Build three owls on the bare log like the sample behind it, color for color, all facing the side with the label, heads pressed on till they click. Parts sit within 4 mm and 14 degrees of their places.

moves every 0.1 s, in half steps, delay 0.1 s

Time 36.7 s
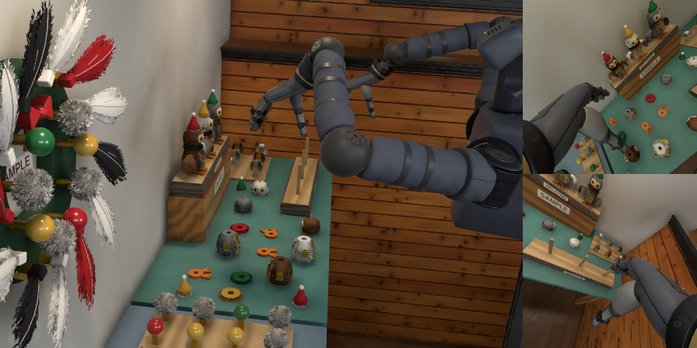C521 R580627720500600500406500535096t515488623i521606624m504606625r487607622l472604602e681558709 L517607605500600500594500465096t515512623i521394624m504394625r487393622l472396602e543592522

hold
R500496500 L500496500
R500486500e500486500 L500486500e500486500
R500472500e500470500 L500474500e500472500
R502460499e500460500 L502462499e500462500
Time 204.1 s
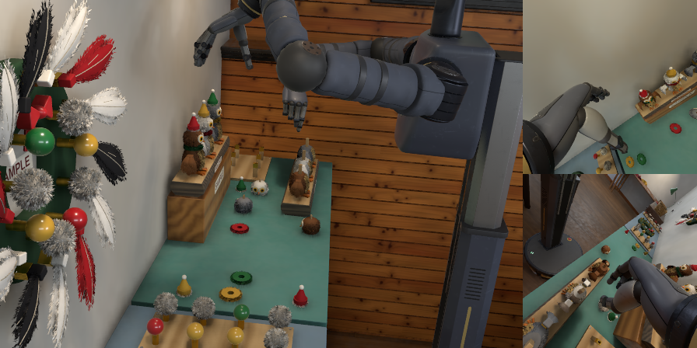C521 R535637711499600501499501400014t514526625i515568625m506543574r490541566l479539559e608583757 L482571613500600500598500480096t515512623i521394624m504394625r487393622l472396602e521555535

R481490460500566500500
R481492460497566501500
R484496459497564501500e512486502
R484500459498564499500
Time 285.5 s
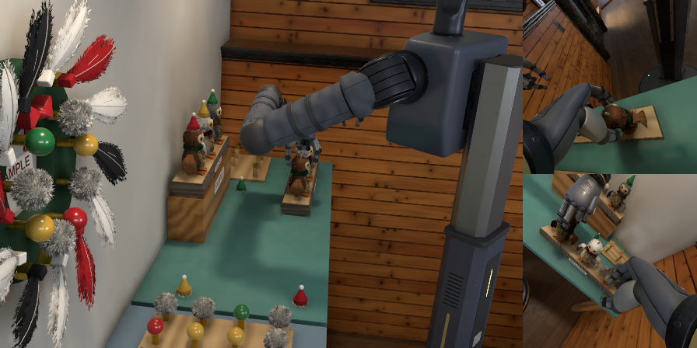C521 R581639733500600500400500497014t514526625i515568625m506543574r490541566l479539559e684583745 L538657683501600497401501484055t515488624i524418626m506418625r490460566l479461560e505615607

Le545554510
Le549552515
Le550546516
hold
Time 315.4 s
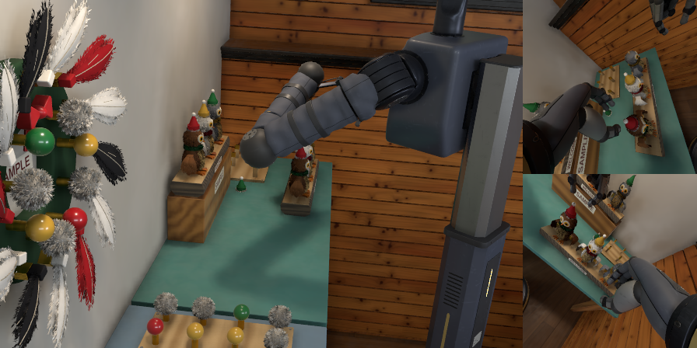C521 R581639733500600500400500497014t514526625i515568625m506543574r490541566l479539559e684583745 L534635685500600500529500404037t515480624i524427625m506428625r490460566l479461559e505618597

hold
L500488500
L500472500
L502454499
L502446499
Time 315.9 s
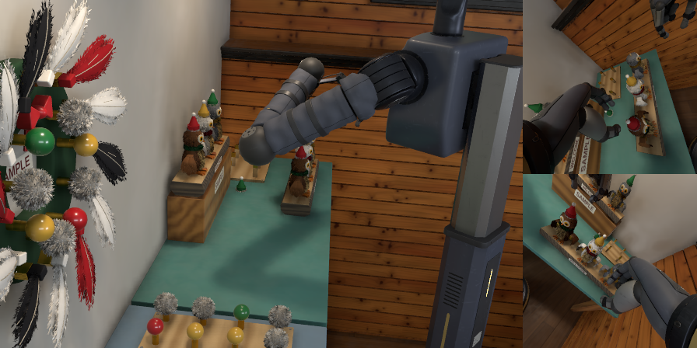C521 R581639733500600500400500497014t514526625i515568625m506543574r490541566l479539559e684583745 L534629685500600500529500404037t515480624i524427625m506428625r490460566l479461559e503616599

L500450500
L500462500
L500480500
L500494500
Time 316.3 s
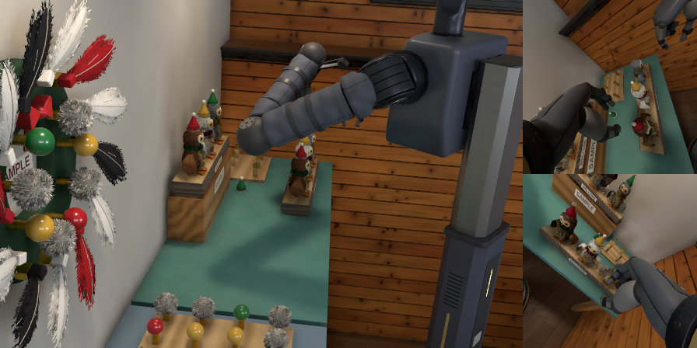C521 R581639733500600500400500497014t514526625i515568625m506543574r490541566l479539559e684583745 L534621685500600500529500404037t515480624i524427625m506428625r490460566l479461559e502613603

hold
hold
B500500495
B500500482
B500500464
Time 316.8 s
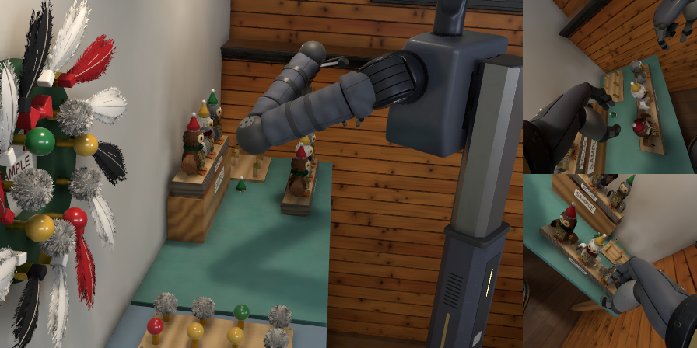C521 R582639733500600500400500498014t514526625i515568625m506543574r490541566l479539559e685583745 L534621686500600500528500404037t515480624i524427625m506428625r490460566l479461559e502612604

R505500502 L503500503 B500500449
L506500504498502501500 B500500440
B500500438
L500498500 B500500444
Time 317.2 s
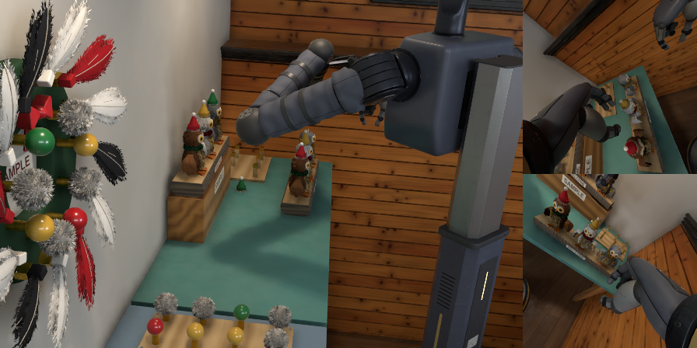C521 R602640739500600500401500514014t514526625i515568625m506543574r490541566l479539559e702583735 L547621700500600500512500401037t515480624i524427625m506428625r490460566l479461559e501612621

B500500456
B500500473
R496500498 L496500498
R494500499 L496500498
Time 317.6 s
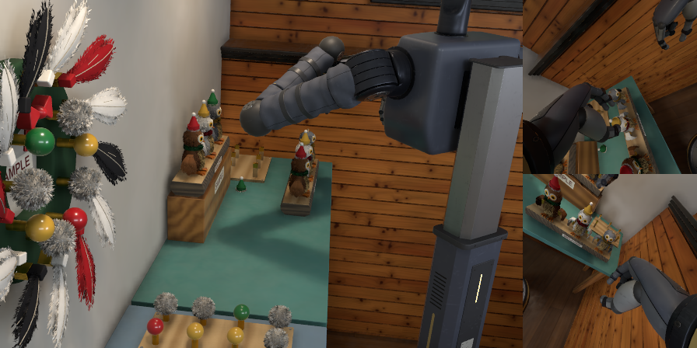C521 R616639740500600500403500525014t514526625i515568625m506543574r490541566l479539559e718583723 L557621708500600500500500400037t515480624i524427625m506428625r490460566l479461559e503612638

hold
hold
hold
L502500499
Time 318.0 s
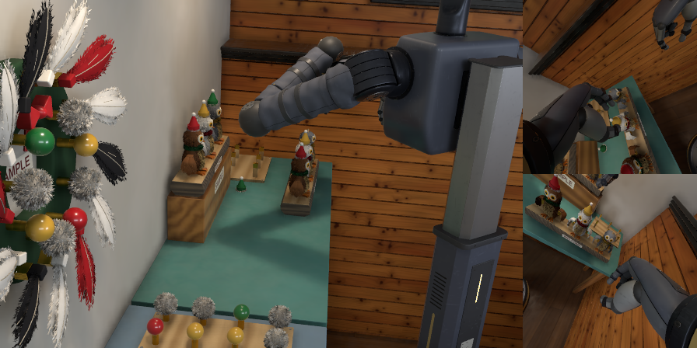C521 R615640740500600500403500525014t514526625i515568625m506543574r490541566l479539559e717583723 L556621708500600500501500400037t515480624i524427625m506428625r490460566l479461559e503612638

hold
hold
L490496500500490500500t500501500i500498500m501498500
L482494499500476500500t500505500i500495500m501495500
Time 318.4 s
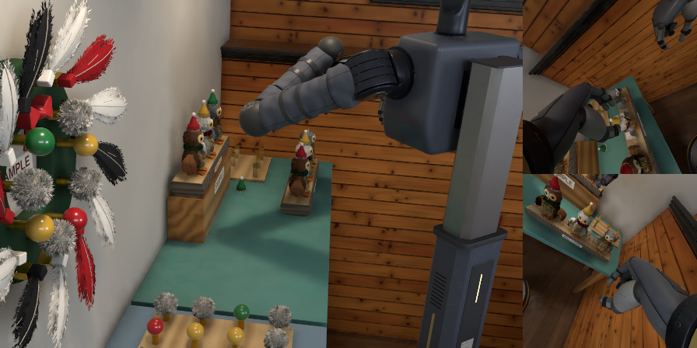C521 R615640740500600500403500525014t514526625i515568625m506543574r490541566l479539559e717583723 L556621708500600500502500400037t515480624i524427625m506427625r490460566l479461559e503612638

L469504499500458500500m500495500
L457520501500444500500
L450534501500436500500
L447542501500432500500e498500497
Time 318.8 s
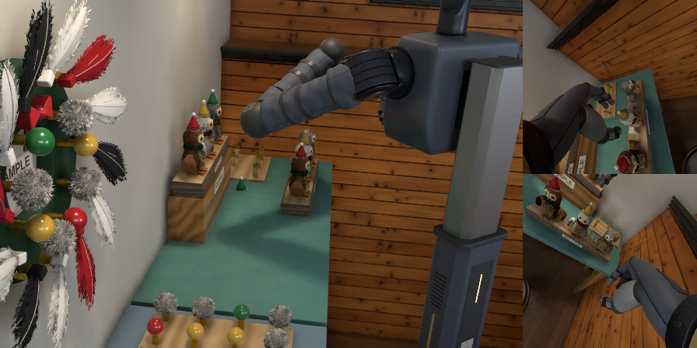C521 R615640740500600500403500525014t514526625i515568625m506543574r490541566l479539559e717583723 L548623708501600500536500407047t514484624i524422625m506422625r490460566l479461559e503613638

L446546499501430502500e489484499
L444546500500430503500e484474502
L447546501498432501500e486470508
L446546502500432500500e490468513
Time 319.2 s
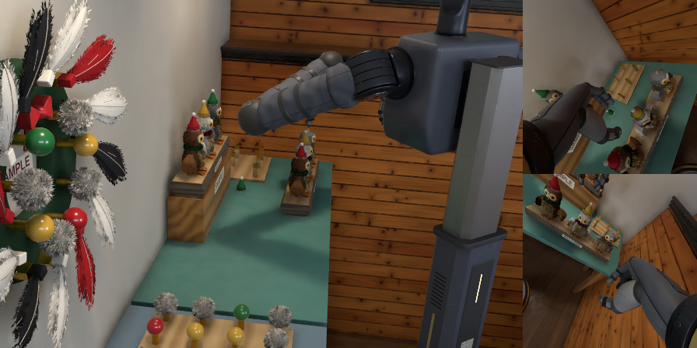C521 R615639740500600500403500525014t514526625i515568625m506543574r490541566l479539559e717584723 L536633708500600500578500437047t514484624i524422625m506422625r490460566l479461559e502611637

L446550502500432500500e490464516
L446550499500430500500e490458520
L446550499500430500500e495460522
L447552501501432502500e501472524
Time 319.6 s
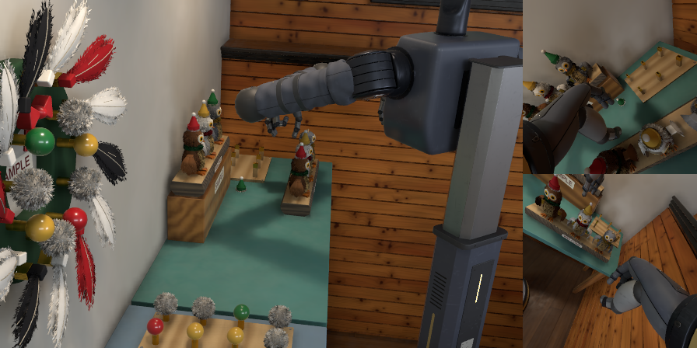C521 R615640740500600500403500525014t514526625i515568625m506543574r490541566l479539559e717583723 L524644708500600500599500484047t514484624i524422625m506422625r490460566l479461559e500603641

L447552501501432502500e507488522
L447552501500430500500e513502520
L446554502500430500500e518512519
L447556501500432500500e520510522
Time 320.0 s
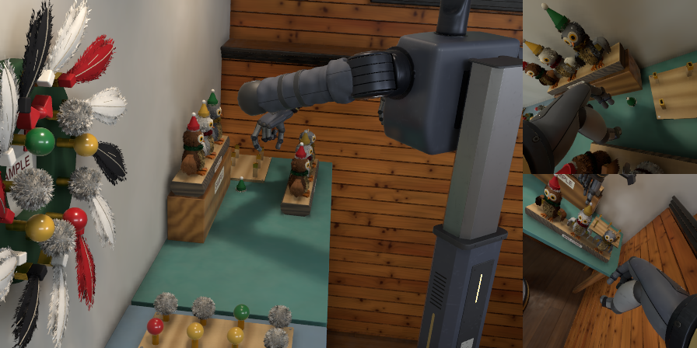C521 R615639740500600500403500525014t514526625i515568625m506543574r490541566l479539559e717583723 L512656708500600500593500536047t514484624i524422625m506422625r490460566l479461559e501600645

L446556499500432500500e521508524
L446556499501432502500e525516526
L449556500501434502500e532524528
L452552500500438500500e538520532
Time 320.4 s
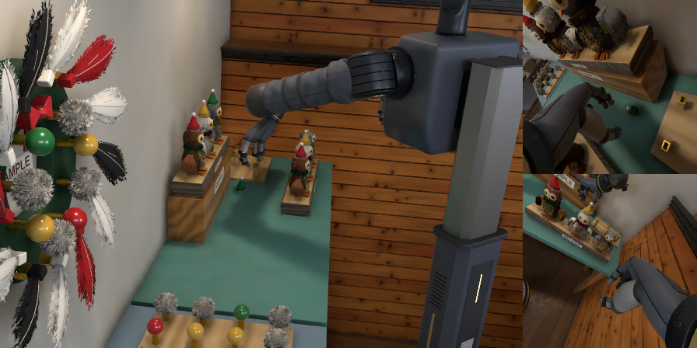C521 R615640740500600500403500525014t514526625i515568625m506543574r490541566l479539559e717583723 L501669708500600500563500578047t514484624i524422625m506422625r490460566l479461559e506603651

L462544500500452500500
L474534500501470502500
L487516500501484502500
L494504499
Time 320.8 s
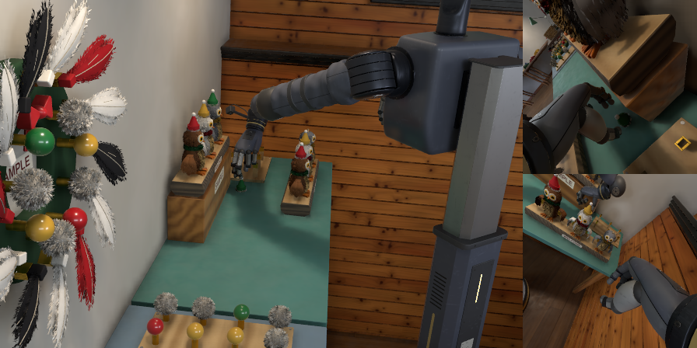C521 R615640740500600500403500525014t514526625i515568625m506543574r490541566l479539559e717583723 L494677708500600500535500594047t514484624i524422625m506422625r490460566l479461559e514606657

hold
hold
L502516499t501494500i500504500m500504500
L503534498500502500500t501493500i500505500m500505500
L502548499i500505500m500505500
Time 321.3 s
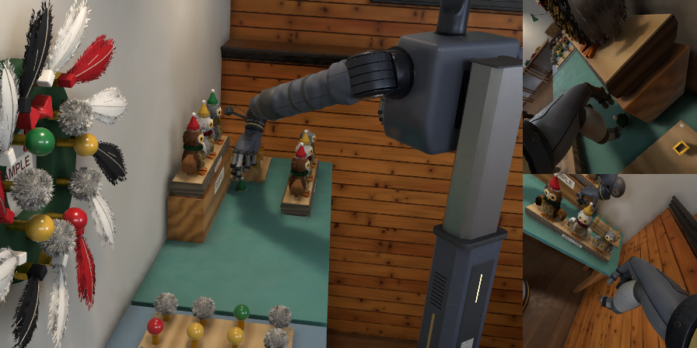C521 R615640740500600500403500525014t514526625i515568625m506543574r490541566l479539559e717583723 L493679708500600500534500594045t515483624i524423625m506423625r490460566l479461559e515607658

L500552500t500495500i500505500m500505500
L500540500t500496500i500505500m500505500
L500520500t500496500i500505500m500505500
L500508500t500496500i500505500m500505500
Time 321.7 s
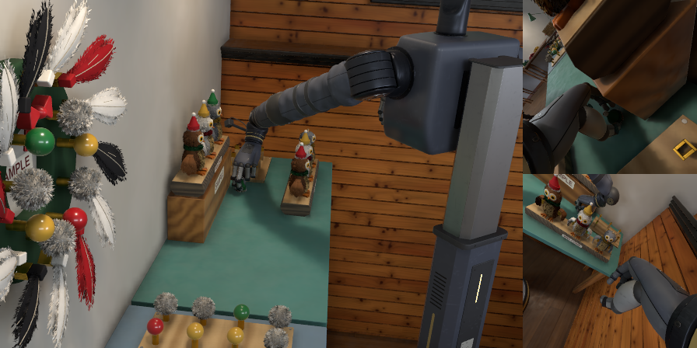C521 R615640740500600500403500525014t514526625i515568625m506543574r490541566l479539559e717583723 L494689708500600500535500594031t515476625i524430625m506430625r490460566l479461559e521611661

Lt500496500i500505500m500505500
Lt500499500i500501500m500501500
Lt500494498i499501499m500501499r500500499l500500499
Lt501489497i499503499m500503498r500500497l500500497
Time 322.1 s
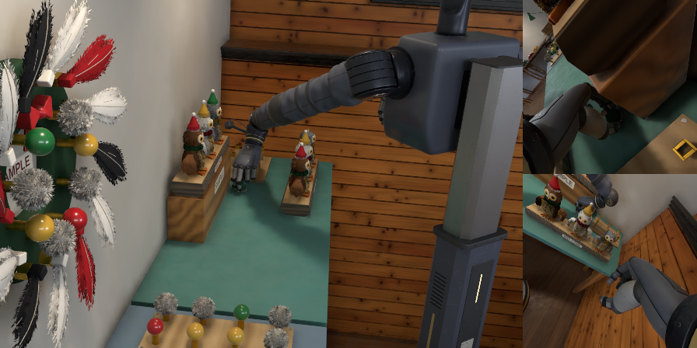C521 R615639740500600500403500525014t514526625i515568625m506543574r490541566l479539559e717583723 L494689708500600500535500594026t515475625i524434626m506433626r490460566l479461559e522611661

Lt501488497i499505499m500505498
L502498499r500500497l501499497
L507484502500504500500r500500497
L513468510500512500500t500490498i500505499l501499498
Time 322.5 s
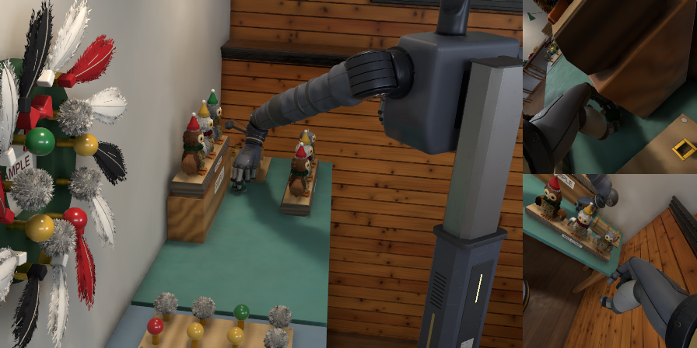C521 R615640740500600500403500525014t514526625i515568625m506543574r490541566l479539559e717583723 L494690708500600500535500594023t516472624i523434625m506434625r490460563l479460556e522611661

L533450525500530500500r500500497l500500498
L555436538500546500500
L571428548500558500500m500505499r500499497l500500498e484468505
L578424553498566501500e492460516
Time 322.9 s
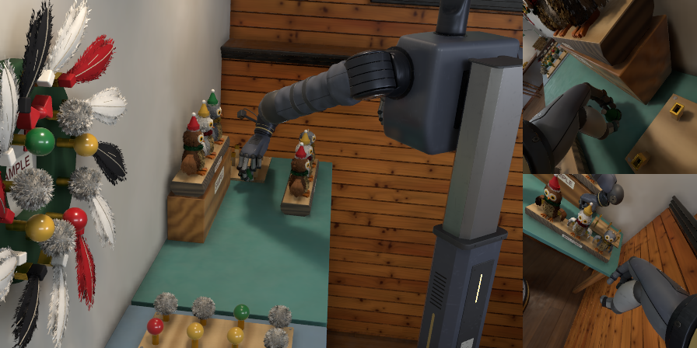C521 R615640740500600500403500525014t514526625i515568625m506543574r490541566l479539559e717583723 L501679713500600500554500584022t515471624i524434625m506434625r491460559l479460554e517608659

L580424557499570498500e499460521
L580426557499570498500m500505498r499499499l500499499e504462525
L580428557500570500500e508460527
L581430558500570500500e512456529
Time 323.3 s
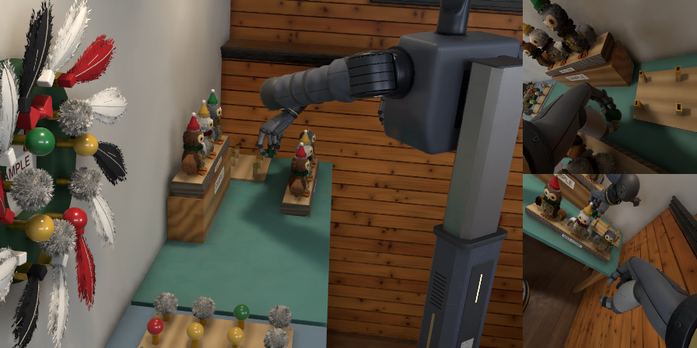C521 R615640740500600500403500525014t514526625i515568625m506543574r490541566l479539559e717583723 L518663725500600500589500546022t515471624i524434625m506434625r490459557l479459552e516600663

L581432558500570500500r500499499l500499499e514454527
L581438558500570500500e517460525
L579446555502566499500e517464522
L571458548502560499500e515466519
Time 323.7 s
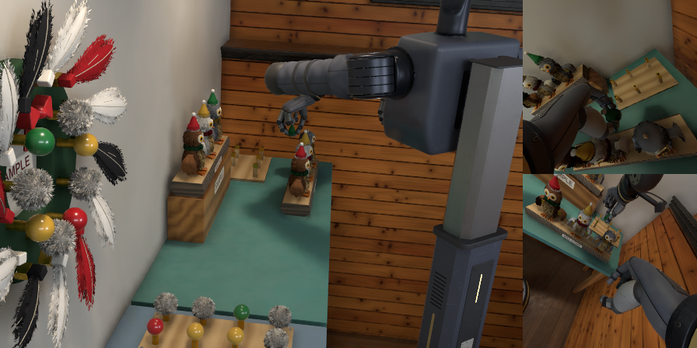C521 R615639740500600500403500525014t514526625i515568625m506543574r490541566l479539559e717583723 L536648738499600500600501494022t515471624i524435625m506434625r490458556l478458551e519590669

L551480536500546500500e513482513
L533500522500530500500
L513506510502514499500
hold
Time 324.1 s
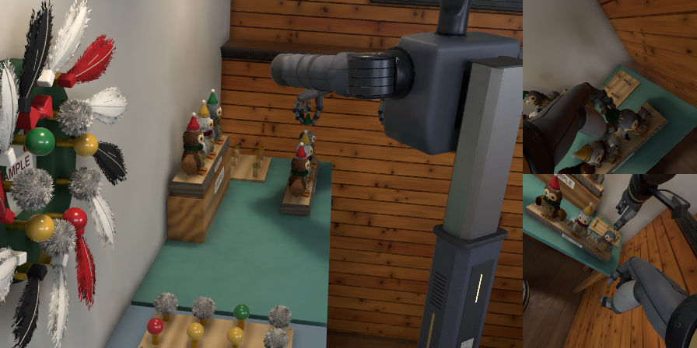C521 R615640740500600500403500525014t514526625i515568625m506543574r490541566l479539559e717584723 L548643746499600500592501460022t515471624i524435625m506434625r490457556l478458551e522586672

L500500500
L500500500
hold
L498504501
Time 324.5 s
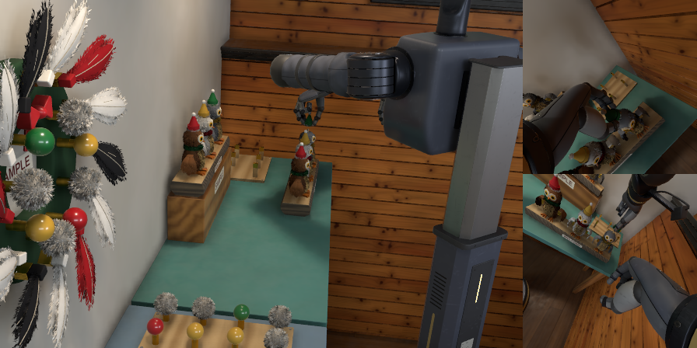C521 R615640740500600500403500525014t514526625i515568625m506543574r490541566l479539559e717584723 L548644747500600501591501458022t515471624i524435625m506434625r490457556l478458551e522586672

L497510500
L499512498t502491497i499505498
L500510500
L500510500500498500500
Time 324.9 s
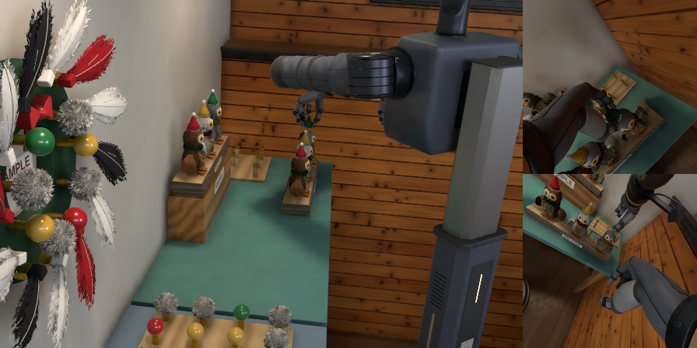C521 R615640740500600500403500525014t514526625i515568625m506543574r490541566l479539559e717584723 L548645747500600501591501458022t516471624i524435625m506435625r490457556l478458551e522587672

L500510500
L500510500
L500510500
L499508498
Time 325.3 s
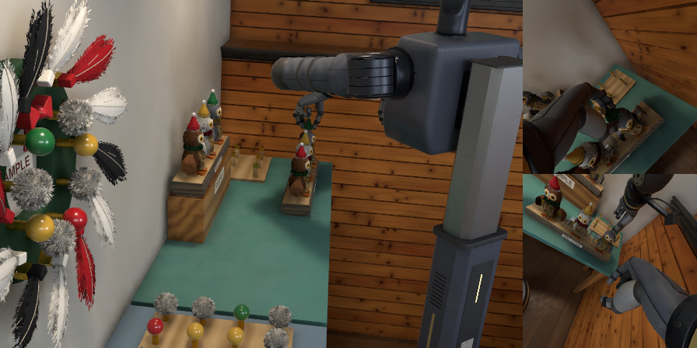C521 R615640740500600500403500525014t514526625i515568625m506543574r490541566l479539559e717584723 L548648747500600501591501459021t516471624i524435625m506435625r490457556l478458551e523589672

L499508498
L500508500
L500508500t500491498
L500506500
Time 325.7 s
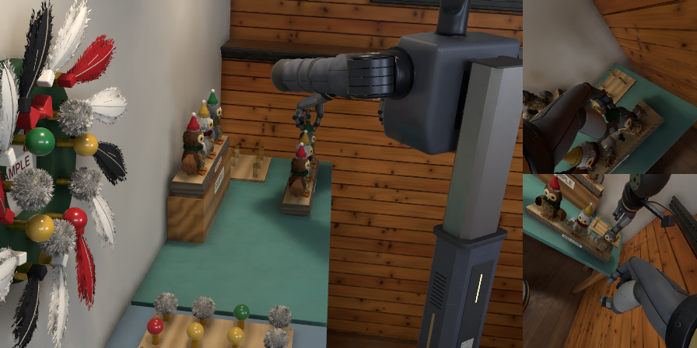C521 R615640740500600500403500525014t514526625i515568625m506543574r490541566l479539559e717584723 L548650747500600501591501459021t516471624i524435625m506435625r490457556l478458551e523590672

hold
hold
L500500500t500495499i500502499m500502499
L500498500t500501500i500501500m500501500
Lt500502500i500499500m500498500
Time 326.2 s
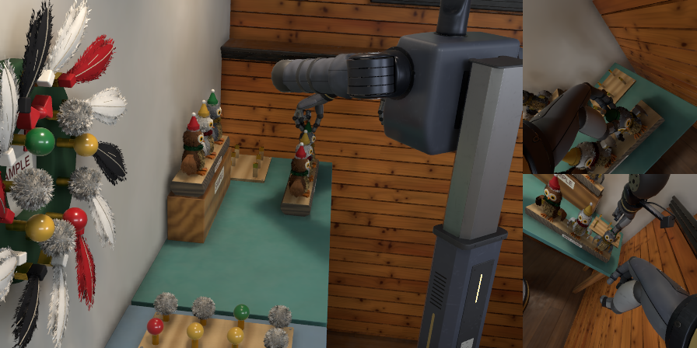C521 R615640740500600500403500525014t514526625i515568625m506543574r490541566l479539559e717584723 L548650747500600501591501459022t516472624i524435624m506435625r490457556l478458551e523590672

Lt500502500i500497500m500497500
Lt500503500i500496500m500496500
L500496500t500507500i500492500m500492500r500501502l500501501
L500484500t500516501i500484501m500484501r500503503l501502504
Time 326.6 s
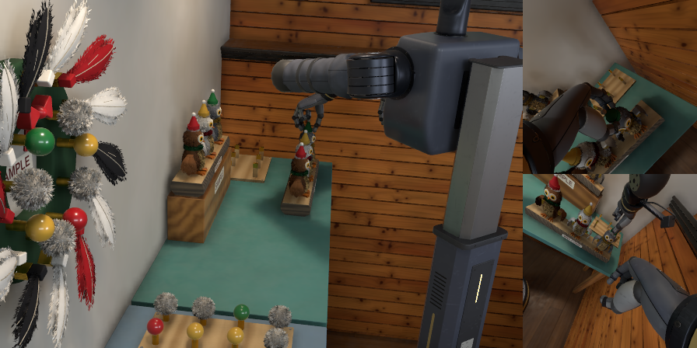C521 R615640740500600500403500525014t514526625i515568625m506543574r490541566l479539559e717584723 L548650747500600501591501459030t516475624i524431625m507431625r490458556l478458551e523590672

L499470498t499515501i500486501m500485501r500502506l500501503
L499452498t499510500i500491500m500491500r500501504l500502505e493472501
L501438502r500500503l500500503e494464502
L503430513m500499500r500500502l500500503e503462508
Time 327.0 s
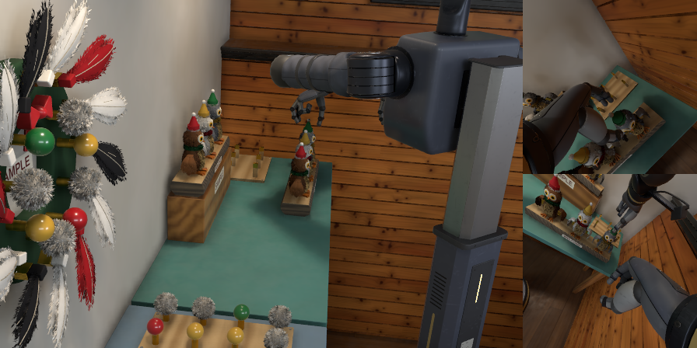C521 R615639740500600500403500525014t514526625i515568625m506543574r490541566l479539559e717583723 L548642747500600501591501459060t515491625i524416625m507415625r490460562l478460556e522587672

L503426526t500501500i500499500r500500502e514460514
L507414541r500500502e527450522
L506410549497500500500r500500502l501500501
L506426543r500500502l501501502
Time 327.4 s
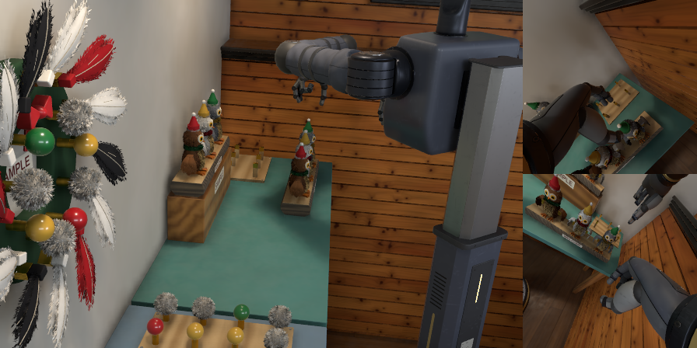C521 R615640740500600500403500525014t514526625i515568625m506543574r490541566l479539559e717584723 L549624754500600501591500459062t515492624i524415625m507414626r490460564l478460558e525577675

L506454531l500501501
L502480516l500501501
hold
hold
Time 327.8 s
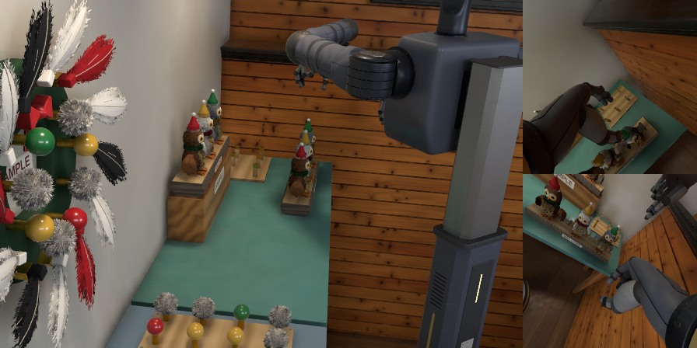C521 R615640740500600500403500525014t514526625i515568625m506543574r490541566l479539559e717583723 L550616760500600500591500459062t515492624i524415625m507414626r490460566l478461560e532571679

hold
hold
hold
hold
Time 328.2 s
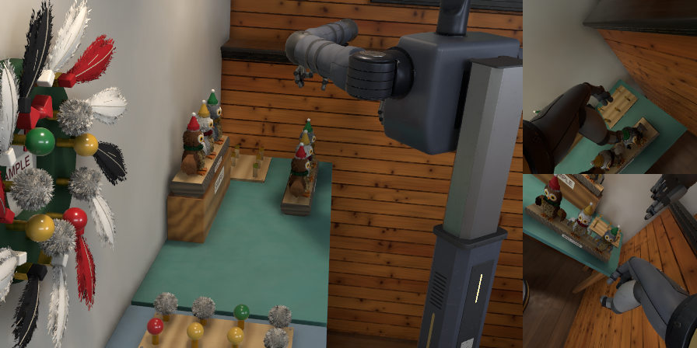C521 R615640740500600500403500525014t514526625i515568625m506543574r490541566l479539559e717583723 L550616760500600500591500459062t515492624i524415625m507414626r490460566l478461560e532571679

hold
hold
hold
hold
